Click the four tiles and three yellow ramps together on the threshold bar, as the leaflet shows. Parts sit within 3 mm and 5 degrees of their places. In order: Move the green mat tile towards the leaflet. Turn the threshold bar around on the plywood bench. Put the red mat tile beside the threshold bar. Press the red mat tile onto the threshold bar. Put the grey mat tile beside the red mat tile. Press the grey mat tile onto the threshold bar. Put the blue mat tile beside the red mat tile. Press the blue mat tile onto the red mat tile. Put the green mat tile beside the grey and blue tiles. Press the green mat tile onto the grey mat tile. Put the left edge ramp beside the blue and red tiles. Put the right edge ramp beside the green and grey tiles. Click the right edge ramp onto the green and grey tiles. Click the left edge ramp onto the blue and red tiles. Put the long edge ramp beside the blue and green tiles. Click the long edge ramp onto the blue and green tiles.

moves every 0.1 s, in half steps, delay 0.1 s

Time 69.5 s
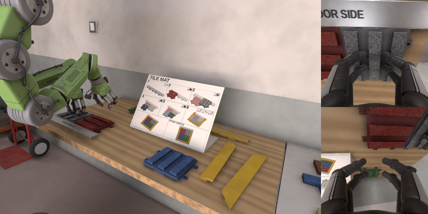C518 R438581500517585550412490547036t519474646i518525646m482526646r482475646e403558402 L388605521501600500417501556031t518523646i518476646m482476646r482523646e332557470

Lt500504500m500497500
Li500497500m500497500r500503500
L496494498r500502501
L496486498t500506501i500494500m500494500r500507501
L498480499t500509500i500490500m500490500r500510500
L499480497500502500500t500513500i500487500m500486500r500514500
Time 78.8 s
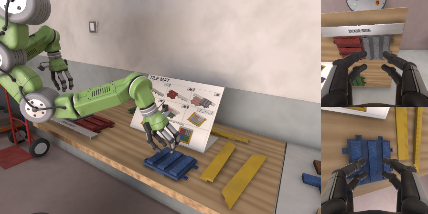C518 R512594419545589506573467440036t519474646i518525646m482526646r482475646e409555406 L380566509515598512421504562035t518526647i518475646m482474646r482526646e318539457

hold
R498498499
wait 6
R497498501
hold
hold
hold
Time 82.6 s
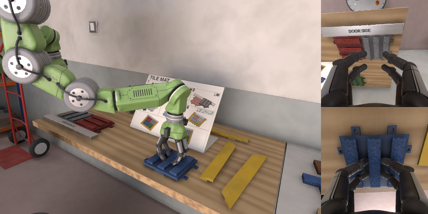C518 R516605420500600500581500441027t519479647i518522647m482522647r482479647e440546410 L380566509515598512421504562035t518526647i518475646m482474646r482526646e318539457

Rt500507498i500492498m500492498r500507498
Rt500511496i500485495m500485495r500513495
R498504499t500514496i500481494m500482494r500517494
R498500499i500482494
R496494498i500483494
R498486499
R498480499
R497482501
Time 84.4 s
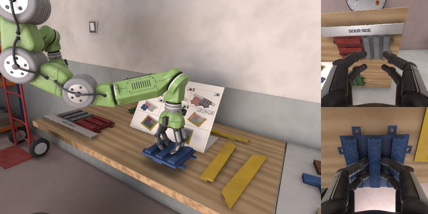C518 R511592429500600500581500442024t519481647i518521646m482521646r482481646e437542412 L380566509515598512421504562035t518526647i518475646m482474646r482526646e318539457

R428468597500496500500
R420482604
R419490603501496503500e460502519
R414494599
R408496594502498501500
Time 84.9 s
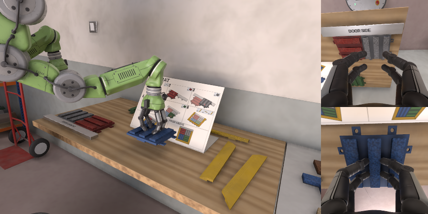C518 R492589453500600500583499444024t519481647i518521646m482521646r482481646e425541417 L380566509515598512421504562035t518526647i518475646m482474646r482526646e318539457

R401496589502498501500
R395498583
R391498577501498503500
R389498572e467500500
R386498568
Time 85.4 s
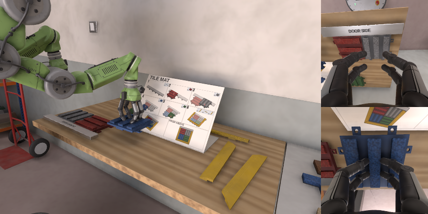C518 R465589475501600500584499445024t519481647i518521646m482521646r482481646e415540418 L380566509515598512421504562035t518526647i518475646m482474646r482526646e318539457

R385498566502498501500
R386498568
R394500576
R411500591
R430500607e507494576 Le500498500
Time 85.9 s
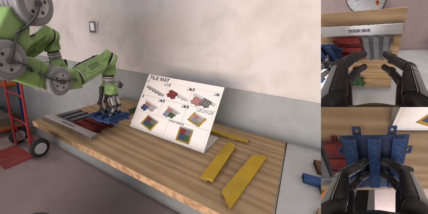C518 R436589498501600500584499446024t519481647i518521646m482521646r482481646e411537424 L380566509515598513421504562035t518526647i518475646m482474646r482526646e318539457

R467502617503502504500
R502504623
R525508613
R531516598504502500500
R528526573
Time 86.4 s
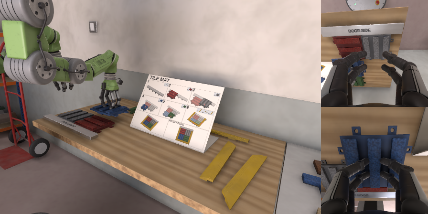C518 R439593527499600500583500445024t519481647i518521646m482521646r482481646e417532451 L380566510515598512421504562035t518526647i518475646m482474646r482526646e318539457

R519532549
R511532525
R505524509
R502514501
hold
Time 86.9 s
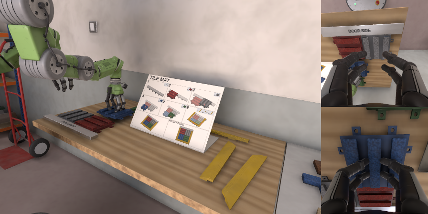C518 R441600532500600501583501445024t519481647i518521646m482521646r482481646e419532458 L380566509515598512421504562035t518526647i518475646m482474646r482526646e318539457

hold
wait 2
R496506498
R495514497501500498500
R495514496
R499510497
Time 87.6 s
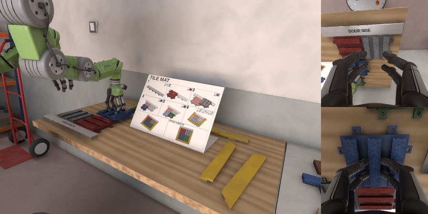C518 R440602532500600501583500445024t519481647i518521646m482521646r482481646e419533457 L380566509515598512421504562035t518526647i518475646m482474646r482526646e318539457

R499508497
R499508497
R499506497
R499504497
R499502497
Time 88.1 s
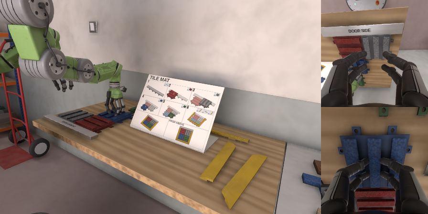C518 R440605532500600501583500445024t519481647i518521646m482521646r482481646e419534457 L380566509515598512421504562035t518526647i518475646m482474646r482526646e318539457

R499504497t500510496i500487496m500488496r500512496
Rt500503499i500495499m500496499r500504499
Rt500499500i500501500m500501500r500499500
Rt500499500i500501500m500501500
Rt500498500i500502500m500502500r500498500
R499504497t500497500i500502500m500502500r500497500
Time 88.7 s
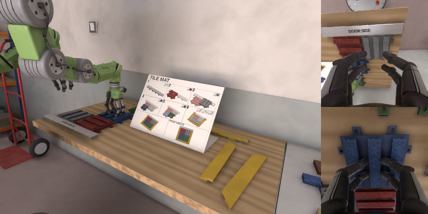C518 R440605532501600502583500445028t519479647i518523647m482523646r482479646e419534457 L380566509515598512421504562035t518526647i518475646m482474646r482526646e318539457

Rt500494500i500504500m500505500r500495500
Rt500493500i500505500m500506501r500494501
Ri500506500m500506501r500494501
Rt500496500m500506501r500494501
Rt500499500i500504500m500506501r500494501
R499496497r500494501
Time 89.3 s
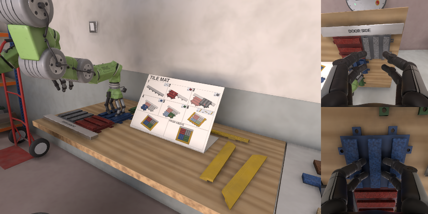C518 R440605532501600502583500445039t519473647i518528646m482526646r482475646e419534457 L380566509515598512421504562035t518526647i518475646m482474646r482526646e318539457

R499488497t500496500i500504501m500506501r500492501
R499482497t500491500i500508501m500511501r500486501
R499478497t500486500i500511500m500513500r500481499
R498476495500490500500t500484500i500515500m500515500r500483500
R497474492500478500500t500486500i500514500m500512500
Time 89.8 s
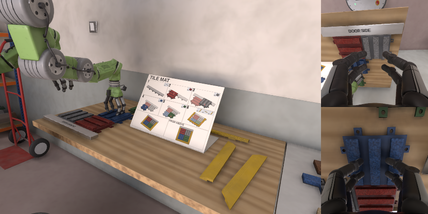C518 R440601532500600502585501447063t519460647i518539647m482541647r482457647e419533456 L380566509515598512421504562035t518526647i518475646m482474646r482526646e318539457

R493476488500464500500m500508500
R490482484497452501500
R491486482497444501500
R491490482498442499500
R489492482500444500500
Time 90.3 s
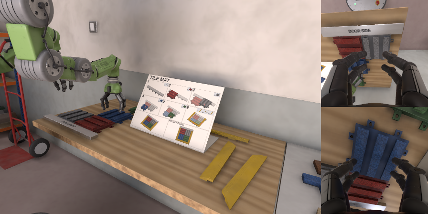C518 R438596529500600501599500483081t519452647i518549647m482548647r482452647e417534453 L380566509515598512421504562035t518526647i518475646m482474646r482526646e318539457

R489494482497444501500
R489496482497442501500
R490496484500442500500
R490498484500444500500
R491498482497444501500
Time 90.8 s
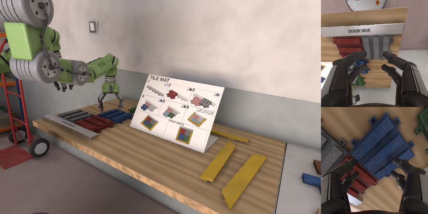C518 R435595525500600500593500536081t519451647i518549647m482548647r482452647e416537449 L380566509515598512422504562035t518526647i518475646m482474646r482526646e318539457

R489500482497444501500
R490498484499446502500
R492498485499452502500
R493498486500460500500
R494500489500470500500
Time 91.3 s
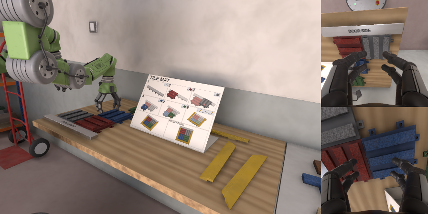C518 R432595521499600499566501575081t519451647i518549647m482548647r482452647e414539446 L380566509515598512421504562035t518526647i518475646m482474646r482526646e318539457

R496500494499482502500
R497500496499492502500
R499498497500498500500
hold
hold
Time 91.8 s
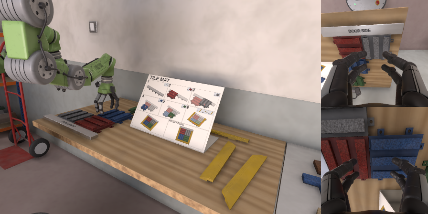C518 R432595520499600499556501583081t519451647i518549647m482548647r482452647e414539445 L380566510515598512421504562035t518526647i518475646m482474646r482526646e318539457

hold
hold
R501500498
hold
hold
R499498497
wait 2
R501510498e500492500
R502522496500498500500
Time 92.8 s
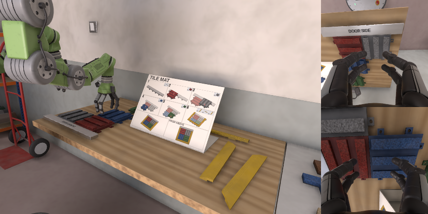C518 R432595519499600499556501583081t519451647i518549647m482549647r482452647e414539445 L380566509515598512421504562035t518526647i518475646m482474646r482526646e318539457

R502528496
R501528498
R500524500
R499520497
R499520497
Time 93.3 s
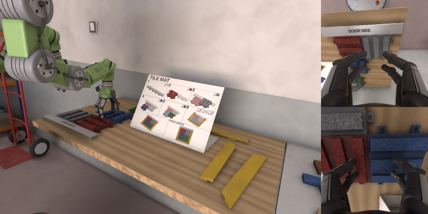C518 R432603520499600499556501583081t519451647i518548647m482549647r482452647e414540445 L380566509515598512422504562035t518526647i518475646m482474646r482526646e318539457

R498524495
R498530495
R498536495
R499542493
R497544492495500502500r500501501
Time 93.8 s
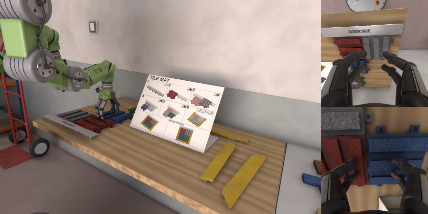C518 R432603520500600501556499583079t519451647i518546645m482549647r482450645e414541446 L380566509515598513422504562035t518526647i518475646m482474646r482526646e318539457

R497546492i500504502
R496548489r500503502
R496540489t500501500i500505502 L503502504500500500500
R496530489i500506502
R495516491i500506502m500500499r500503502
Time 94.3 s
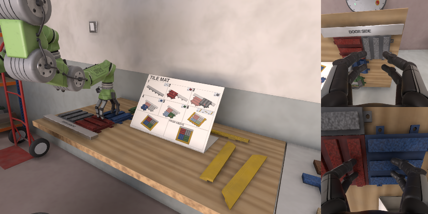C518 R432603520500600500556500583079t519451647i518546645m482549647r482450645e414541446 L379566509516598513422504562035t518526647i518475646m482474646r482526646e318539457

R497502492i500506502r500503502
R498488495m500499499
R499474497i500505502r500500501 L500498500
R498464499i500499500r500499499
R499464497i500497499r500498499
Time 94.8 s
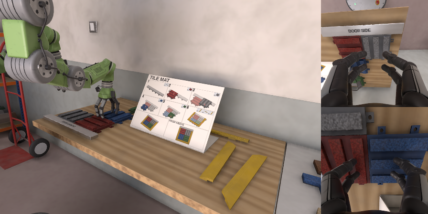C518 R432600520499600499556502583086t519452646i518553648m482548646r482453648e414539445 L380566510515598513421504562035t518526647i518475646m482474646r482526646e318539457

R500474496i500496499m500501501
R499484497
L501500498
hold
Ri500499500
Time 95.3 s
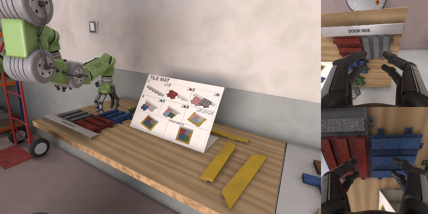C518 R432595519499600498556502583082t519452646i518549647m482549647r482451647e414537445 L380566509515598513422504562035t518526647i518475646m482474646r482526646e318539457

hold
hold
R497496492503492499500t500505500i500495500m500495500r500505500
R493492486507482499500t500511500i500490500m500489500r500511500
R488488479512470497500t500511500i500489500m500489500r500512500
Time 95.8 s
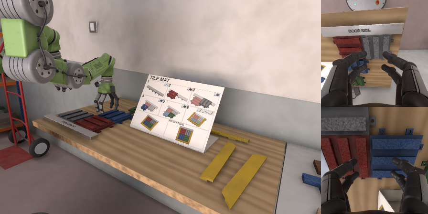C518 R431594518500600502548498588068t519459647i518543647m482543647r482458647e413538443 L380566509515598513422504562035t518526647i518475646m482474646r482526646e318539457

R484482473518458495500t500505500i500490500m500490500r500505500
R479478464521446492500t500504500i500495500m500495500r500505500
R476476458521438488500t500501500
R474476457520434485500t500506500i500493499m500493499r500510499
R476474456519434482500t500501500i500498500m500498500r500502500
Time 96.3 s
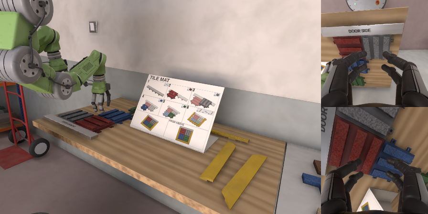C518 R426589510503598520502480598056t519464647i518535647m482535647r482465647e408546424 L380566509515598513422504562035t518526647i518475646m482474646r482526646e318539457

R476472456517436482500t500506499i500491499m500491499r500508499
R475472453512436479500t500499500i500502500m500502500r500497500
R475470449506434478500
R479466446501436478500
R477458450498444481500
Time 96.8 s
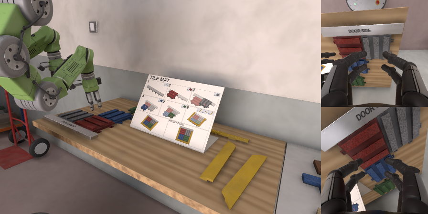C518 R419579496505594533438477575053t519465647i518534646m482534646r482466646e404548405 L380566509515598513422504562035t518526647i518475646m482474646r482526646e318539457

R474452457498452486500
R474448470500466491500
R475450482500478496500
R479462493501490498500
R486476498503496499500
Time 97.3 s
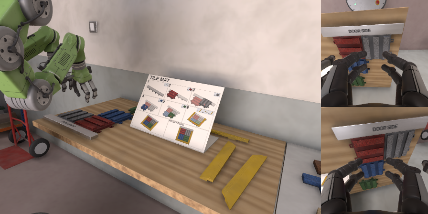C518 R413567490504593535421481558054t519465647i518535646m482535646r482465646e404545400 L380566509515598513422504562035t518526647i518475646m482474646r482526646e318539457

R494486499
hold
hold
hold
hold
B502495500
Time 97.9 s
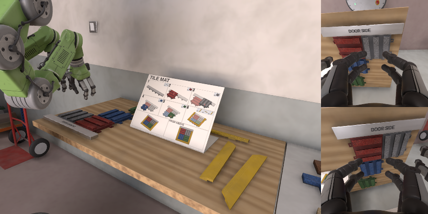C518 R413566490504593536420481558054t519465647i518535646m482535646r482465646e404544400 L380566509515598513422504562035t518526647i518475646m482474646r482526646e318539457

B507487500
B512477500
B517468500
B521459500
R507502499499500502500 B524452500
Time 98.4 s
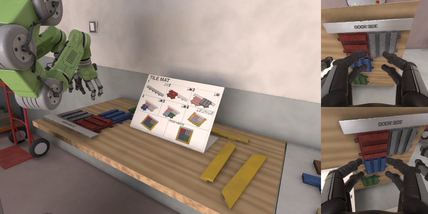C518 R430566488504593536421481558054t519465647i518535646m482535646r482465646e419544398 L398566507516598513422504562035t518526647i518475646m482474646r482526646e333539455

B527447500
B529443501
B531441501
B531440500
B531440500
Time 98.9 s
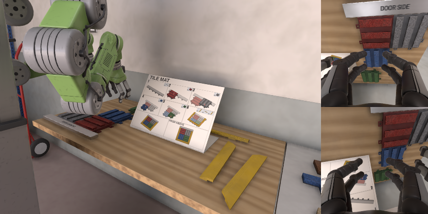C518 R461566484503593535420481558054t519465647i518535646m482535646r482465646e453544395 L429566503515598513421504562035t518526647i518475646m482474646r482526646e367539451

B530441500
B528445500
B525451500
B522458500
B518465500
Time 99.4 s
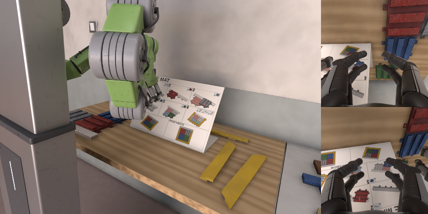C518 R493566480503593536421481558054t519465647i518535646m482535646r482465646e484544391 L461566499515598513421504562035t518526647i518475646m482474646r482526646e398539447

B514473500
B509483500
hold
hold
hold
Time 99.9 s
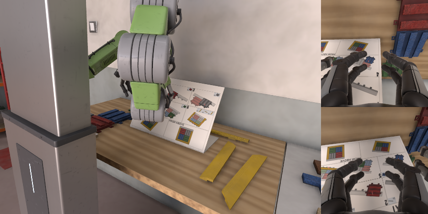C518 R501566479503593536420481558054t519465647i518535646m482535646r482465646e493544390 L469566498515598513421504562035t518526647i518475646m482474646r482526646e407539446

hold
hold
hold
L499502513502500501500
L488506530504498500500
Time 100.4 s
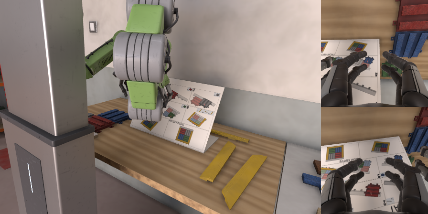C518 R501566479503593536421481558054t519465647i518535646m482535646r482465646e493544390 L468567500515598513421504562035t518526647i518475646m482474646r482526646e407539446

L475510554510496498500
L467514575514494498500
L460518594517488497500
L458520604518482495500
L457524606517472492500
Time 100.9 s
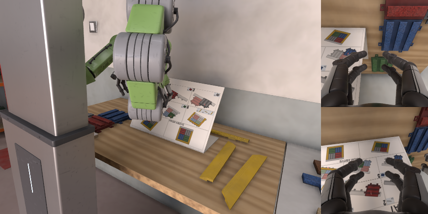C518 R501566479503593536420481558054t519465647i518535646m482535646r482465646e493544390 L460571521516595525416500555035t518526647i518475646m482474646r482526646e411546449

L458524600514462489500
L463524584510452483500
L469522567506444478500
L476520546502438477500
L484516530498436475500
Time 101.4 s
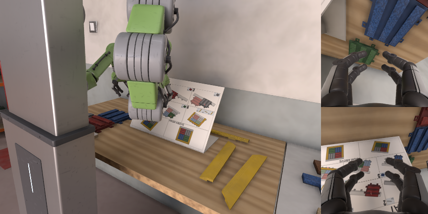C518 R501566479503593535420481558054t519465647i518535646m482535646r482465646e493544390 L452577542517591537402512513035t518526647i518475646m482474646r482526646e413551454

L491516514493434472500
L497514507491434472500
L504514506491436472500e500502500
L510512507491436472500e502502505
L514512509489438471500e503502508
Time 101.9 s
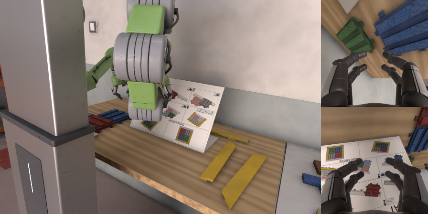C518 R501566479503593535421481558054t519465647i518535646m482535646r482465646e493544390 L452582546516590540422537449035t518526647i518475646m482474646r482526646e413551454

L519514511489438471500
L523514513489438471500
L525514514488436470500
L528514515488438468500
L530512516490438469500
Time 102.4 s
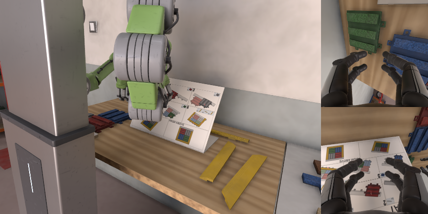C518 R501566479503593535421481558054t519465647i518535646m482535646r482465646e493544390 L459586550518590539475543413035t518526647i518475646m482474646r482526646e415550458

L532514517488438470500
L535512519488438470500
L537514520488438470500
L537514520486438469500
L537514520486440469500
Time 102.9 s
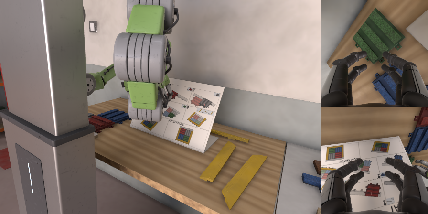C518 R501566479503593535421481558054t519465647i518535646m482535646r482465646e493544390 L469590556520590539538529412035t518526647i518475646m482474646r482526646e419549464

L539512520488440470500
L537512520489444473500
L534510518488450474500
L529510514490460478500
L524508511492468483500
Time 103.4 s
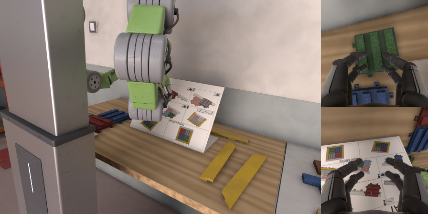C518 R501566479503593535421481558054t519465647i518535646m482535646r482465646e493544390 L477594561523590538575509435035t518526647i518475646m482474646r482526646e424547471

L516504508494478489500
L512500503497486492500
L504500500500492496500
hold
hold
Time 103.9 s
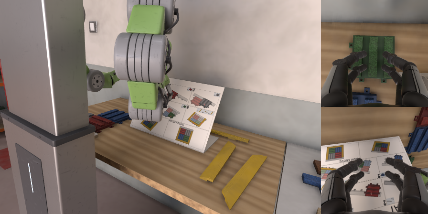C518 R501566479503593535421481558054t519465647i518535646m482535646r482465646e493544390 L480594562523589539583502445035t518526647i518475646m482474646r482526646e425547472

hold
hold
L500500500494502504500
L500500504488502507500
L503502508482500511500
L504504511475500515500
